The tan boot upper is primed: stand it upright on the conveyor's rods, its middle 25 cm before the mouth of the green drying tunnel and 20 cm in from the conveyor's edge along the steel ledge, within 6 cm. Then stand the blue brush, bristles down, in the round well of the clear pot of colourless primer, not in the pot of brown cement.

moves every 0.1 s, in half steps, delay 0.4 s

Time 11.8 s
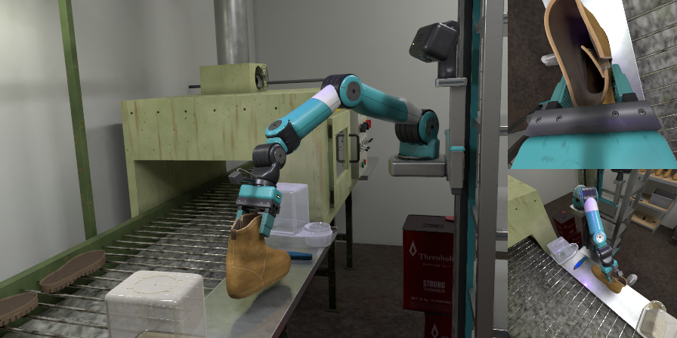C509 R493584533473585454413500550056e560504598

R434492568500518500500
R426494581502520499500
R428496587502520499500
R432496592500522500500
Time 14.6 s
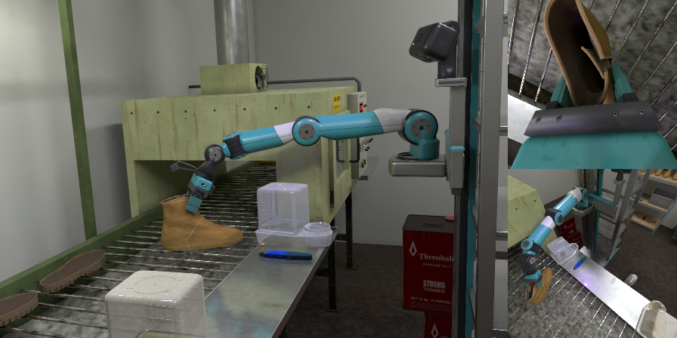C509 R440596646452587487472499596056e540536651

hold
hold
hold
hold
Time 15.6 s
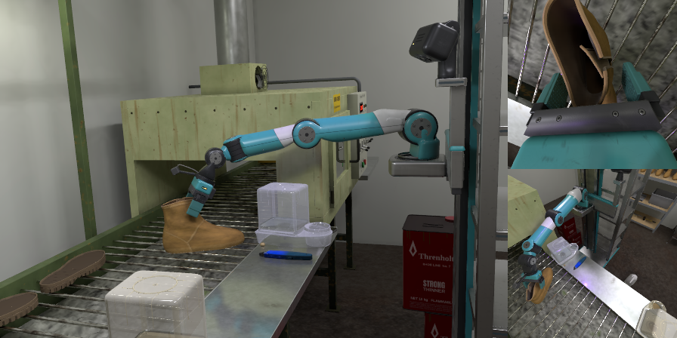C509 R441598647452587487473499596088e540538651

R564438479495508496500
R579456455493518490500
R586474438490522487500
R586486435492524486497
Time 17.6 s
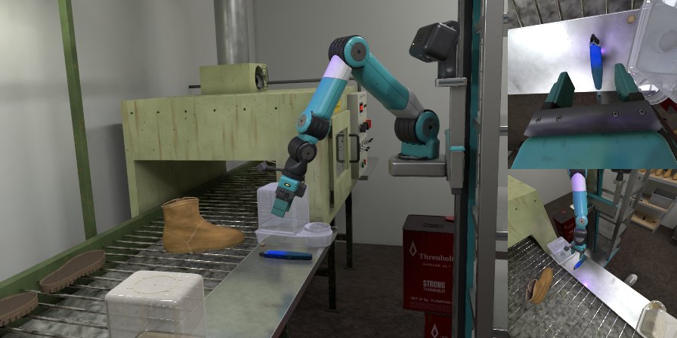C509 R516593604464593507527503596067e570478614

R503524500500500500500
hold
hold
hold
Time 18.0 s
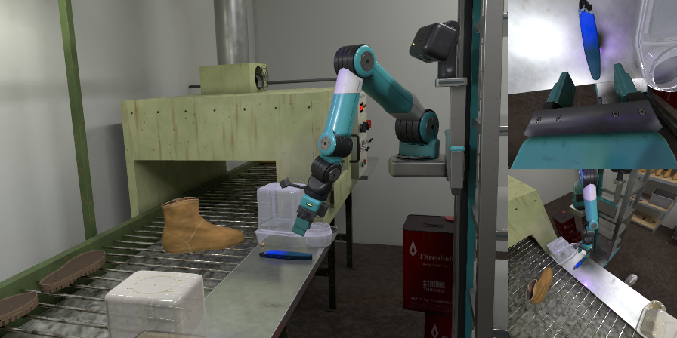C509 R529605600462591513533500594064e570486601

R492520503
R484540505
R474558509
R473562511
R479552508
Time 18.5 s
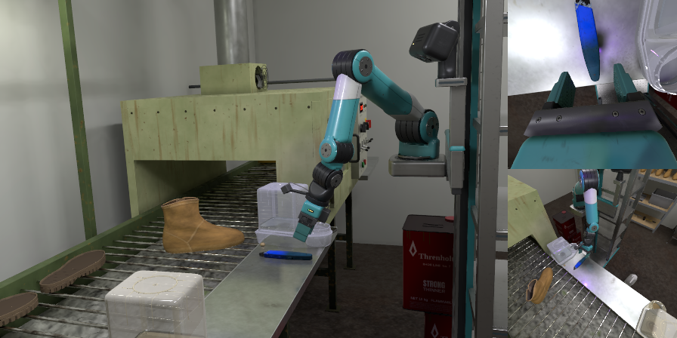C509 R529608600462591513533500594064e569488600

R490534503
R496518501
hold
hold
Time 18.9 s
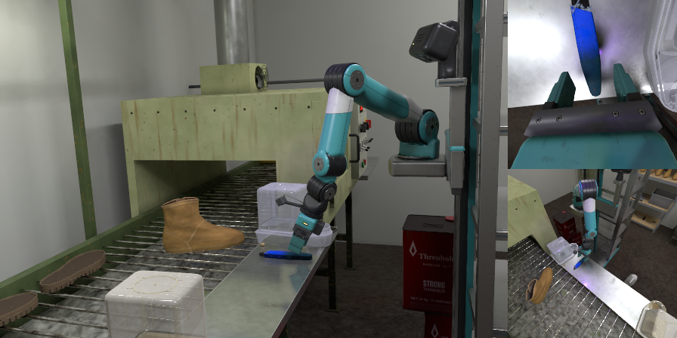C509 R524619601462591514533500594064e562499600

R500500500500500500460
R500500500500500500460
R500500500500500500460
R501500502500500500460
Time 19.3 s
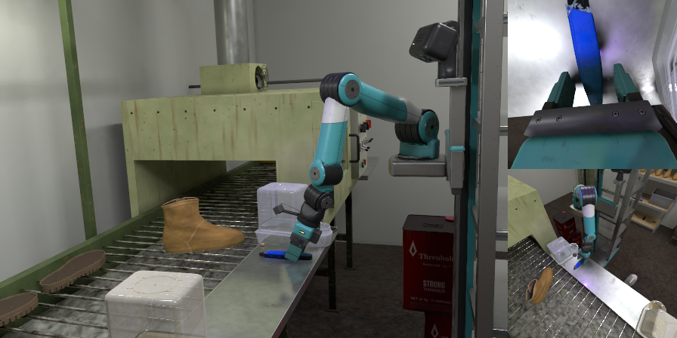C509 R523624602462591514533500594064e560503599

R501500502500500500490
R500500500500500500490
R500498500500500500490
R500484500
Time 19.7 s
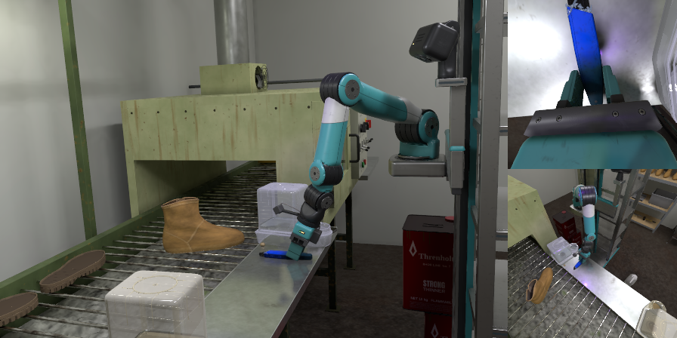C509 R523624602462591513533500594033e560503599

R500470500
R499464498
R500468500
R500480500
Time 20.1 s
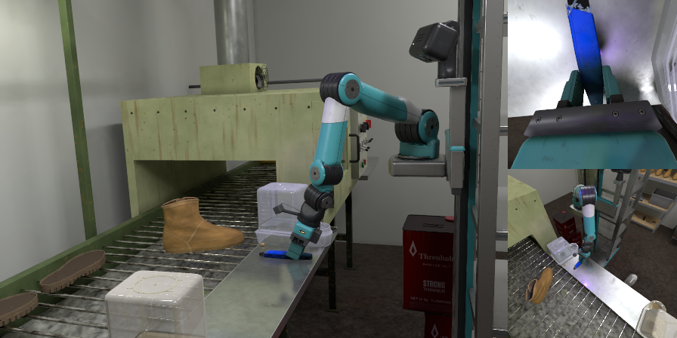C509 R523624602462591514533500594033e560503599

R500494500
hold
hold
R500496500504494499500
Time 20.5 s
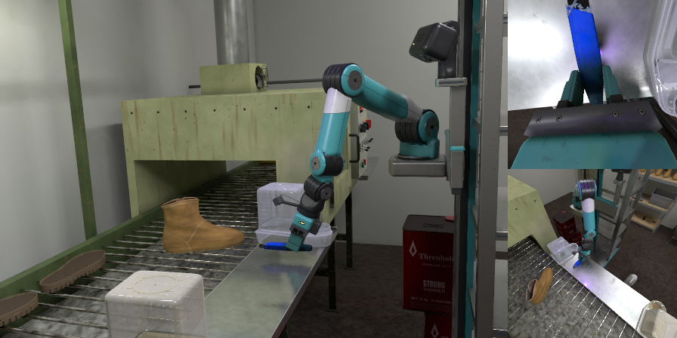C509 R523617602462591513533500594033e562497601

R501490502509488498500
R504484502515482496500
R505480504519476496500
R504478505521472494500
R505478506522470493500
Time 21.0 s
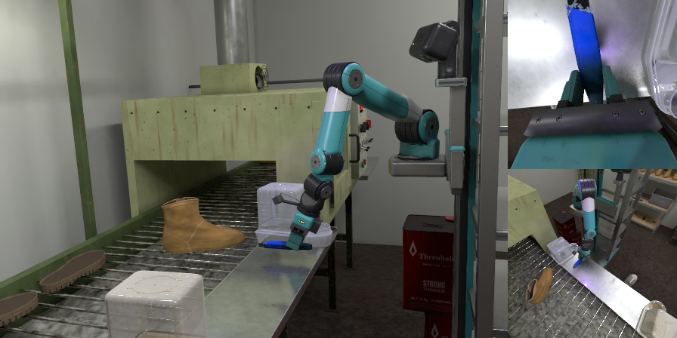C509 R523616602462591514530498595033e563497601

R506478505524470495500
R506478505524472495500
R506476505524472492500
R505478506523472490500
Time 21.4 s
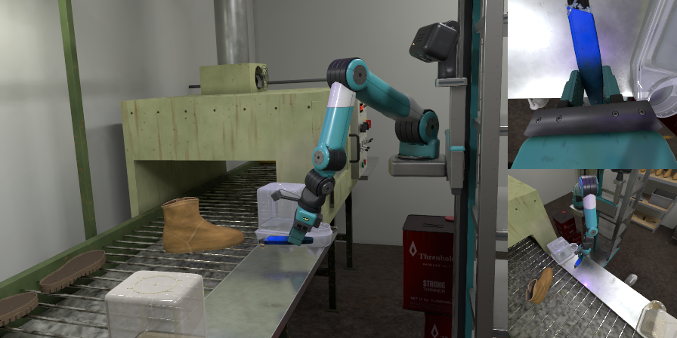C509 R524612603462590520512483598033e565494600

R506478505523472490500
R506478505522472493500
R506476505524472492500
R506476508523472490500
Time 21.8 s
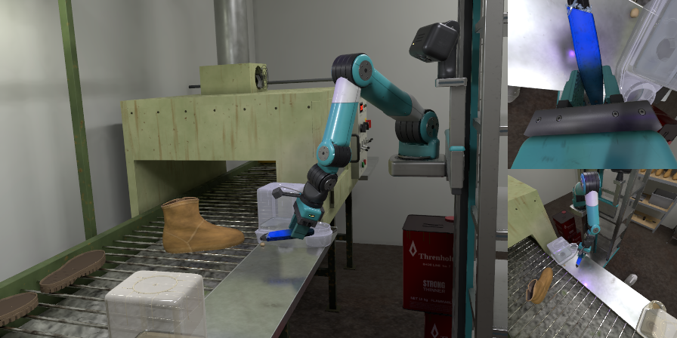C509 R525607604461588527489466594033e568491598

R508478507523472490500
R508478507523472490500
R506478505523474490500
R505478506524474489500
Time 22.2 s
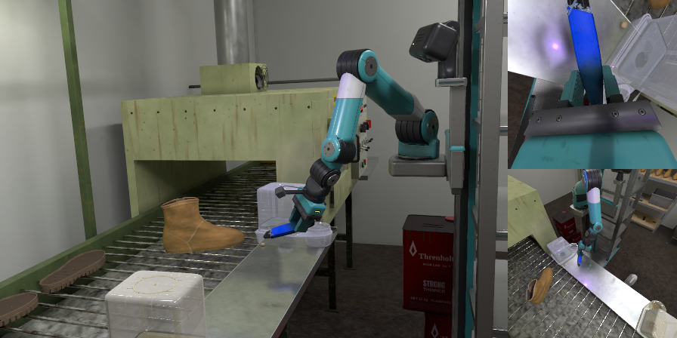C509 R526602605461585534468453582033e571489597

R505478506524474489500
R508476507523474487500
R508476507523474487500
R508478507523474487500
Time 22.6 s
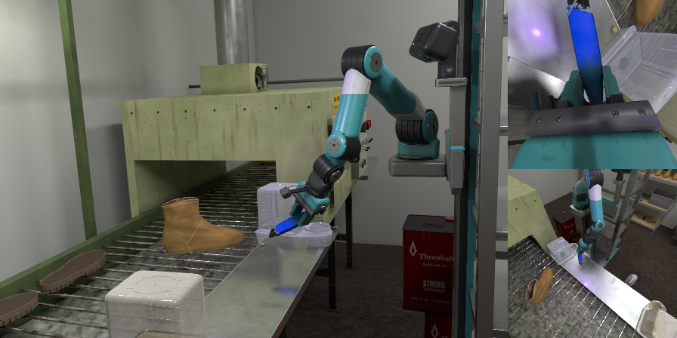C509 R528597607459582540448443564033e574486596

R508478507523474487500
R506478508523476487500
R506478508525476486500
R506476508525476486500
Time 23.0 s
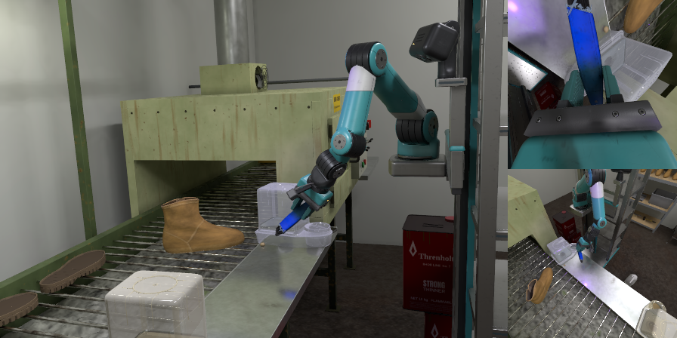C509 R529592608458578546432439541033e577484595

R508476507525476486500
R508478507525476486500
R508478507525476486500
R507478510526478485500
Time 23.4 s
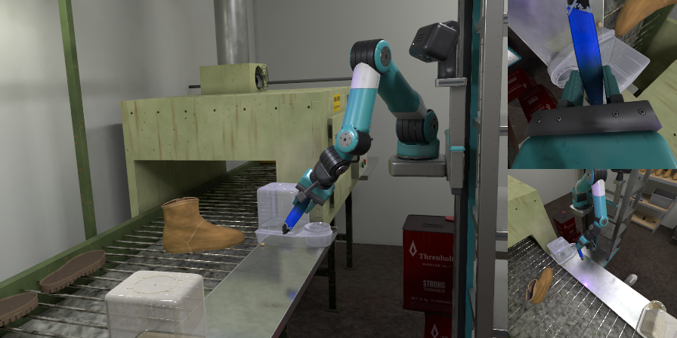C509 R531587610456574552420442516033e580483594

R506478508525478483500
R506476508525478483500
R507476510525478486500
R508478511526478485500
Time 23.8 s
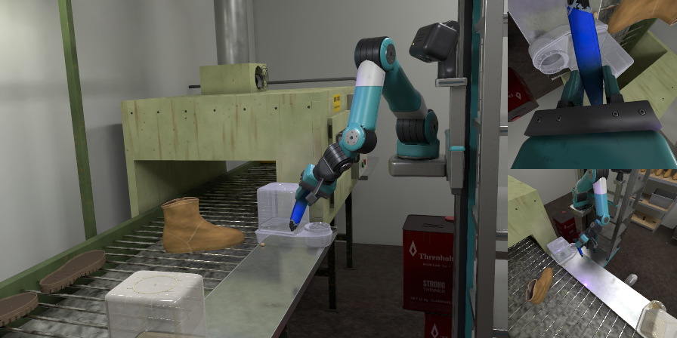C509 R532582612454568557414450491033e583481593

R508478511527480482500
R508478511527480482500
R508480514527480482500
R508486517525480483500
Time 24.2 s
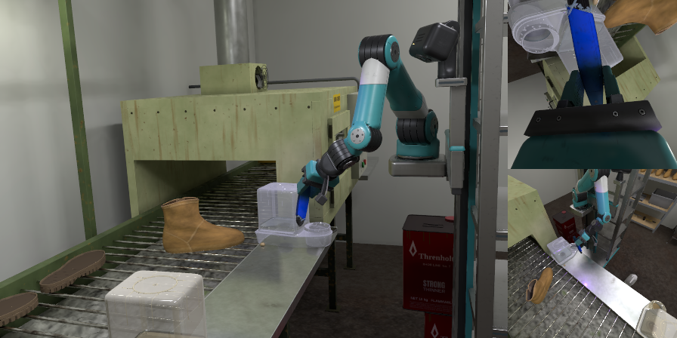C509 R534577614452562561413464468033e585480592

R508498517527480482500
R505508516527482482500
R500518513527482482500
R497520510527482482500
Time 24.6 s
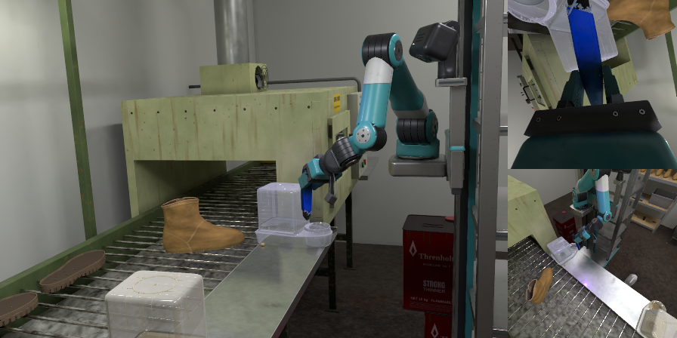C509 R536573616450556566415484449033e587479591

R498522507527482482500
R499522506527484482500
R499522506528484481500
R498522507528484481500
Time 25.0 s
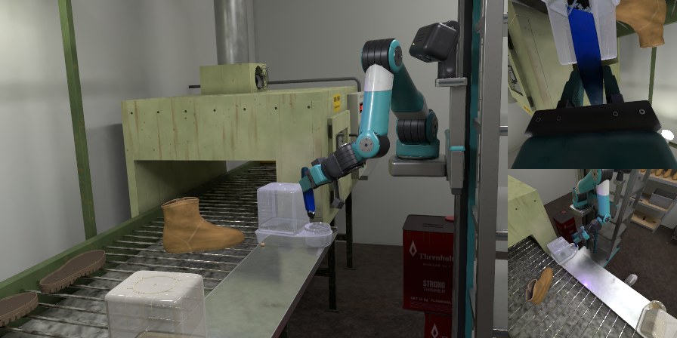C509 R536575620447549569423507436033e586483588

R499524506528484481500
R498524504527486482500
R503534508524488485500
R508546511516492488500
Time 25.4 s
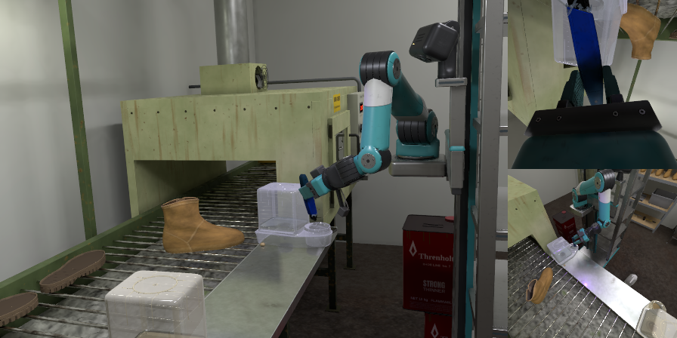C509 R536580621445542572434531431033e583491583

R510560513510496493500
R511564514
R510550513
R509536508
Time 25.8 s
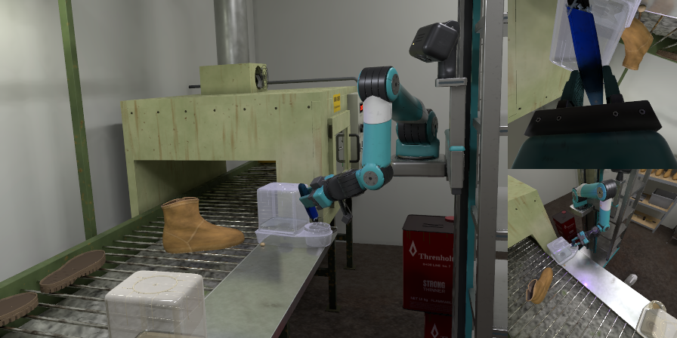C509 R536587623442535574446551433033e581501579

R505526504
R504520505
R502510503
hold
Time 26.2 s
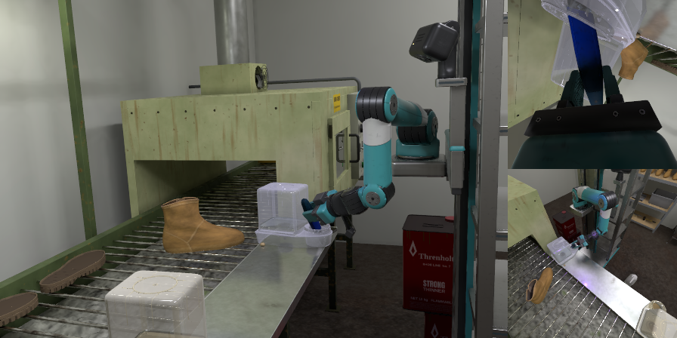C509 R538599625442534574448554434033e579514575

hold
hold
R500500500500500500525
hold
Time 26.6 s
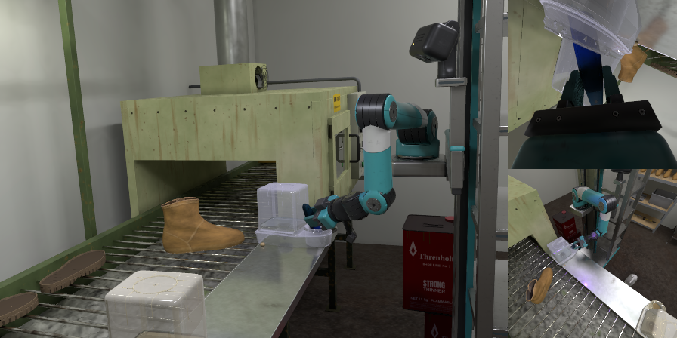C509 R539602626443534574448554434033e578518574

hold
hold
R500498497
R509494488
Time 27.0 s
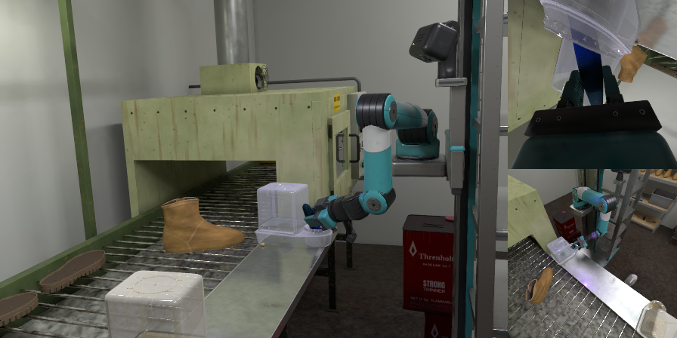C509 R539602626443534574448554434043e578518574

R519488476
R528480464
R533470455500500500505
R537462452
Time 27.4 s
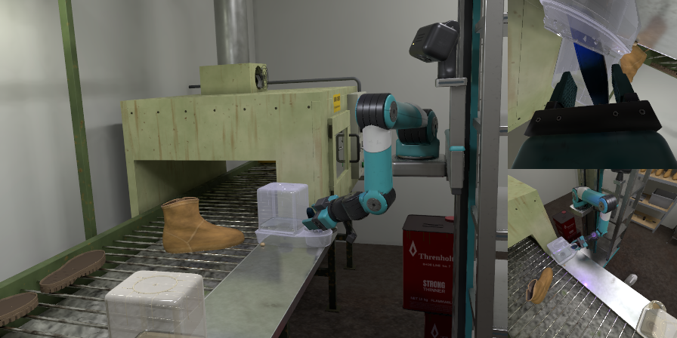C509 R539602626443534574448554434058e578518574

R536458455
R526466465
R517476477
R507488490
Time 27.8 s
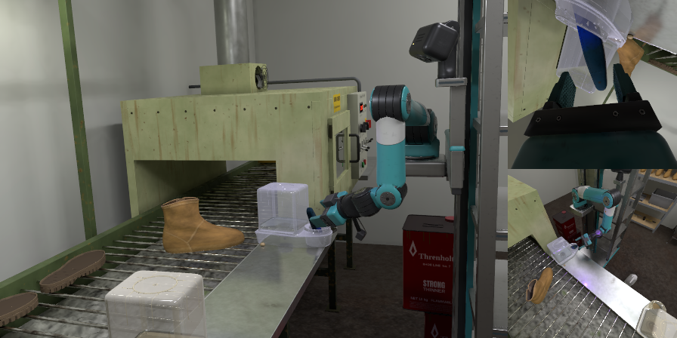C509 R546597617442534574448554434063e587513570

hold
R500500500
hold
hold
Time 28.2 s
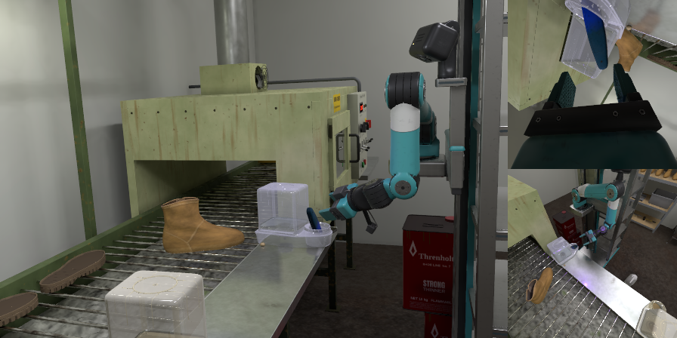C509 R551590611442534574448554434063e596506568

hold
hold
hold
hold
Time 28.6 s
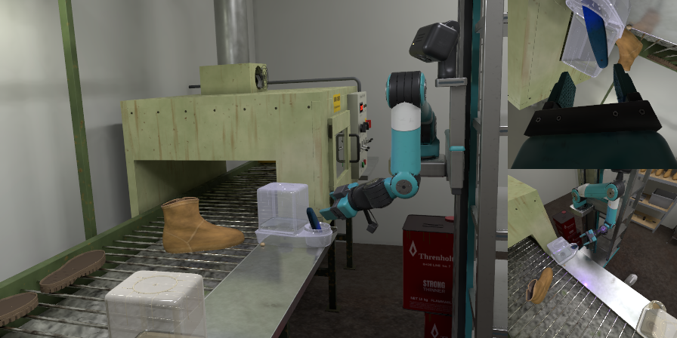C509 R551590610442534574448554434063e596505568

hold
hold
hold
hold
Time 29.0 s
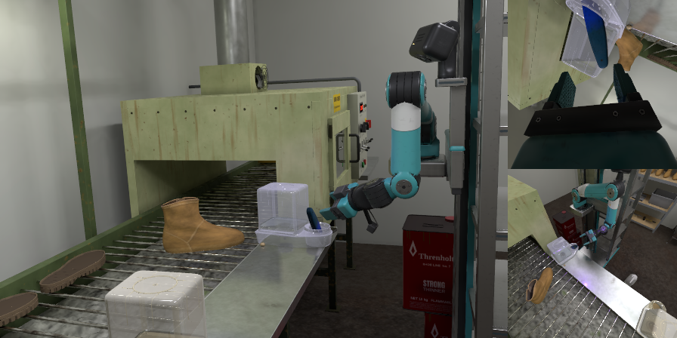C509 R551590610442534574448554434063e596505568

done
